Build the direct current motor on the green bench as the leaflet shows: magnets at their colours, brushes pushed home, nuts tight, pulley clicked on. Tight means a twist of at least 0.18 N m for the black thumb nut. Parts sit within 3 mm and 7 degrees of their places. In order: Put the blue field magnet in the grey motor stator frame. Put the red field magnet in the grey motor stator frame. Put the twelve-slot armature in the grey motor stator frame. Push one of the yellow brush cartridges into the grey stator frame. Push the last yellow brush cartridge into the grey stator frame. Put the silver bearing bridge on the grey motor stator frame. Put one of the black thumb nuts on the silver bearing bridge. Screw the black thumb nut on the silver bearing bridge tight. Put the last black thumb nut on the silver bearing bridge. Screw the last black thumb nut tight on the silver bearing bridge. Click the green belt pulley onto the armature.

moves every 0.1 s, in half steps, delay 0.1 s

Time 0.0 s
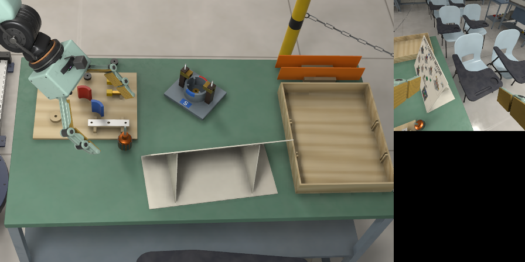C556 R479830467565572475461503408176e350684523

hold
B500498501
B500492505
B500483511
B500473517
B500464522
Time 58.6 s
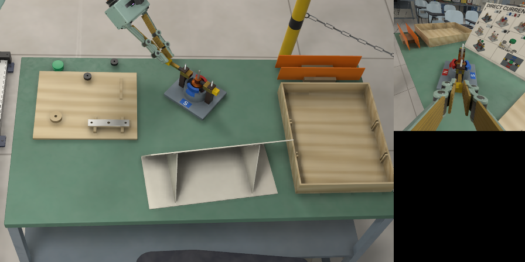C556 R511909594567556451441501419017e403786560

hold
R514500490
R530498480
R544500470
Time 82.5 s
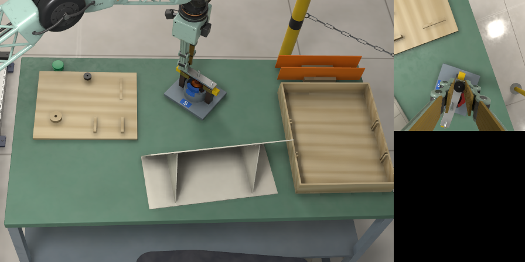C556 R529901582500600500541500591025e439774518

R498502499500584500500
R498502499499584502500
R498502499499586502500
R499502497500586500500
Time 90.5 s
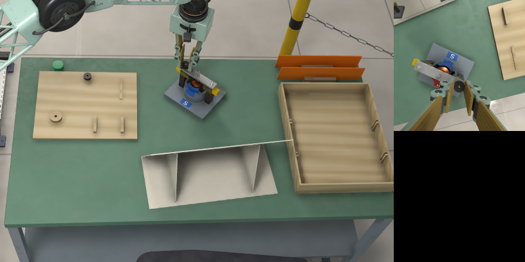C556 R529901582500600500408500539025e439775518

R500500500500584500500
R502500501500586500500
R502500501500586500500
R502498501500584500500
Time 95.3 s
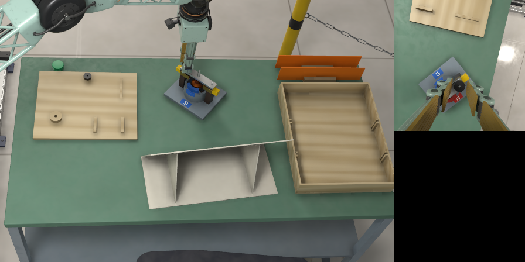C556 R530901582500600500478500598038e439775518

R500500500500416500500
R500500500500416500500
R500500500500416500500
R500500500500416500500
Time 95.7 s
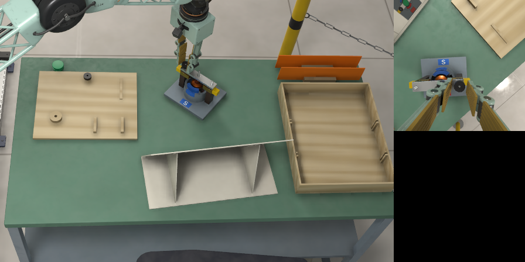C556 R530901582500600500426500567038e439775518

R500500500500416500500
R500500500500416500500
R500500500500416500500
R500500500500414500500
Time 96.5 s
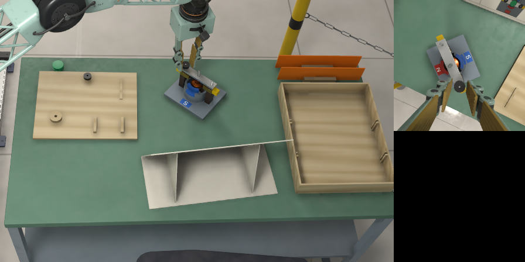C556 R530901582500600500408500460038e439775518

R500500500500416500500
R500500500500416500500
R500500500500416500500
R500500500500414500500
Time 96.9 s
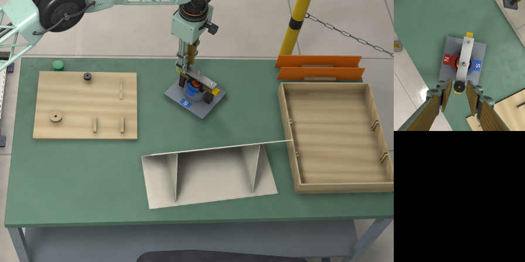C556 R530901582500600499454500411038e439775518

R500500500500422500500
R500500500500452500500
hold
hold
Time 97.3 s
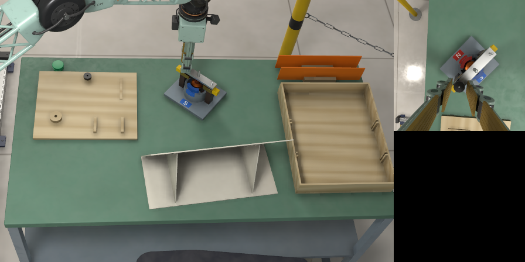C556 R530901582500600500503500400038e439775518

R500500500500502500478
hold
hold
hold
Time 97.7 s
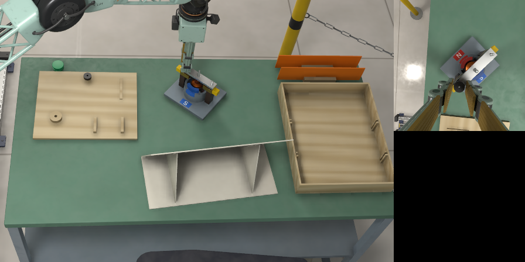C556 R530901582500600500504500400032e439775518

hold
R500500500500520500500
R500500500500554500500
R500500500500578500500
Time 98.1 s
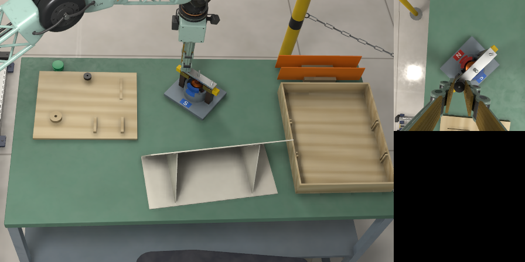C556 R530901582500600500499500400025e439775518

R500500500500584500500
R500500500500584500500
R500500500500586500500
R500500500500586500500
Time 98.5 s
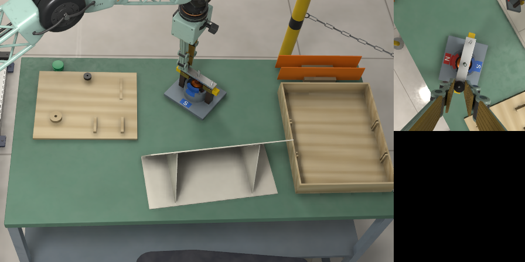C556 R530901582500600500444500417025e439775518

R500500500500586500500
R500500500500584500500
R500500500500584500500
R500500500500584500500
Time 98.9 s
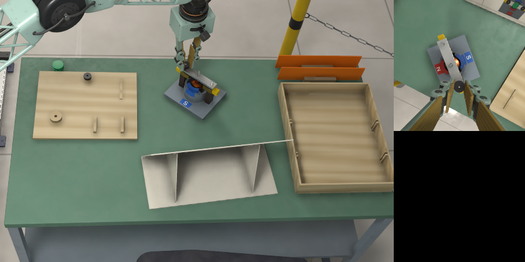C556 R530901581500600500407500464025e439775518

R500500500500584500500
R500500500500584500500
R500500500500586500500
R500500500500584500500
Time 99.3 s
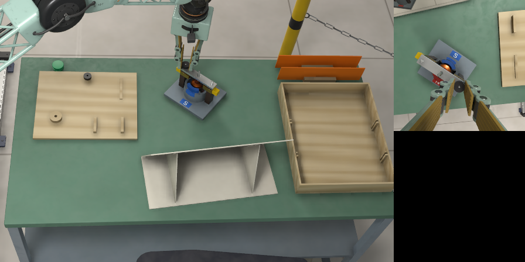C556 R529901581500600500403500524025e439775518

R502500501500584500500
R502500501500584500500
R502500501500586500500
R502500501500586500500
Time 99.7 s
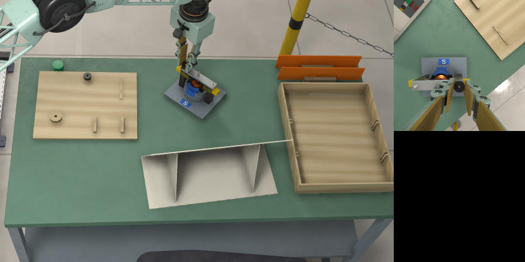C556 R529901581499600500434500575025e439775518

R502500501500584500500
R502500501500584500500
R502500501500584500500
R502500501500584500500
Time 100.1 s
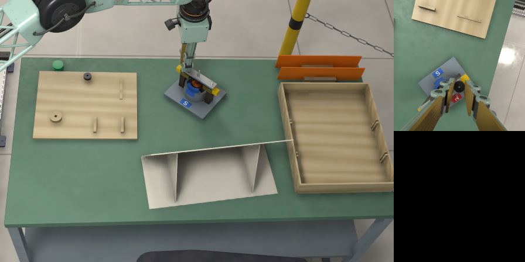C556 R529901582499600500482500598025e439775518

R502500501500584500500
R503500499500586500500
R503500499500586500500
R503500499500586500500
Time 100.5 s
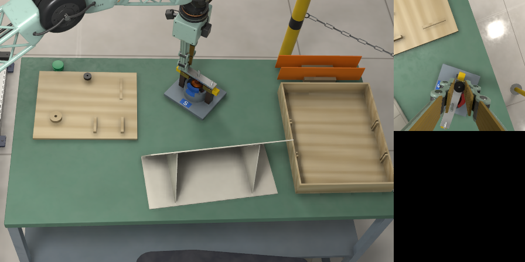C556 R529901582499600500548500588025e439775518

R501500498498584499500
R501498498498584499500
R501498498500584500500
R501498498500584500500
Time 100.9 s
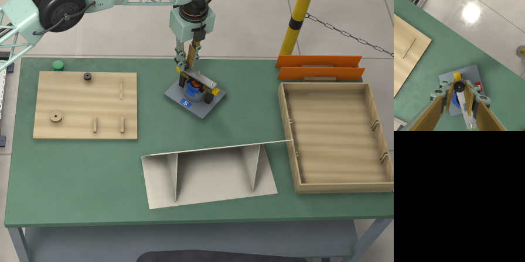C556 R529901582500600500590500544025e439775518

R501498498500586500500
R501498498500586500500
R501498498500584500500
R501498498498584499500
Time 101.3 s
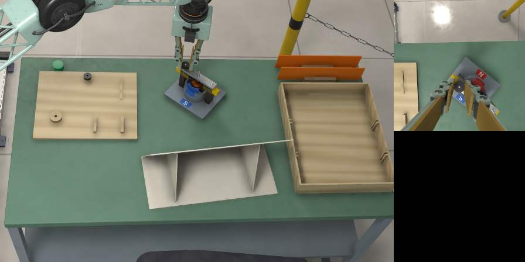C556 R530901582500600501599500484025e439774518

R501498498500584500500
R501498498500564500500
R501498498500530500500
hold
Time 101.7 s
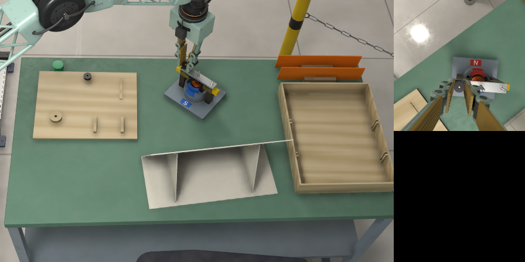C556 R530901582500600501575500434025e439774518

hold
R500498500500500500515
R501498498500500500512
hold
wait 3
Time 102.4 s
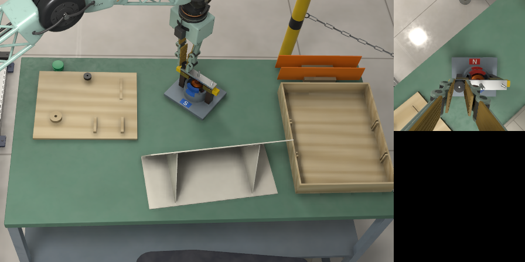C556 R530901582500600501573500432025e439774518

hold
hold
R499502502500492500500
R499502502498462499500
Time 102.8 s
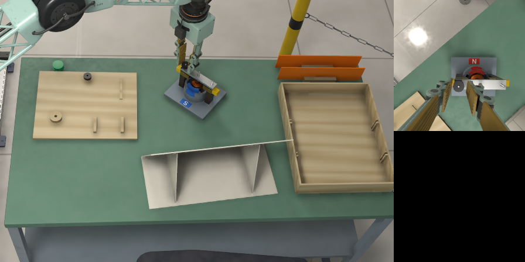C556 R530901581500600501573500432038e439774518

R500500500498434499500
R500500500500418500500
R500500500500416500500
R500500500500416500500
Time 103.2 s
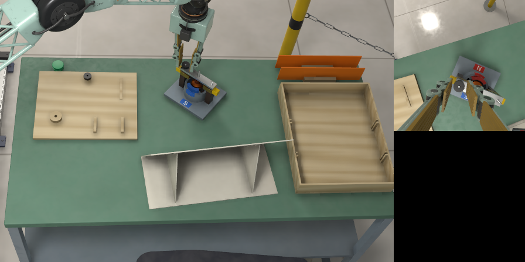C556 R530901582501600500594500465038e439774518

R498500499500416500500
R500500500500416500500
R500500500500416500500
R500502500499416502500
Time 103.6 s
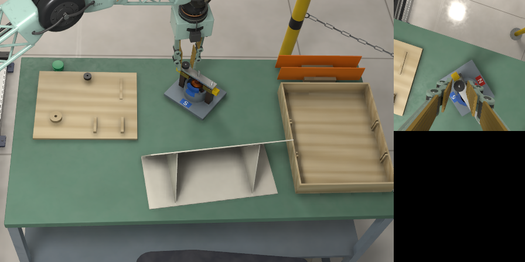C556 R530901582500600500595499532038e439774518

R500500500499416502500
R500500500500418500500
R500500500500418500500
R500498500500416500500
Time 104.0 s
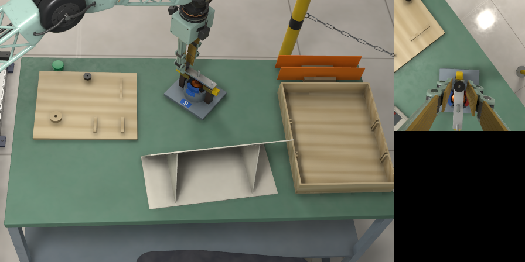C556 R529901581500600500560500580038e439775518

R500502500500416500500
R500500500500416500500
R500498500500416500500
R500500500500416500500
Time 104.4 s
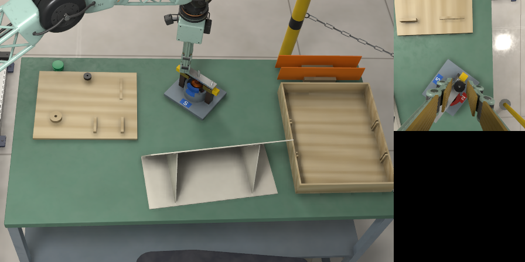C556 R530901582500600500504500600038e439775518

R500502500500416500500
R500500500500416500500
R500500500500416500500
R500500500500418500500
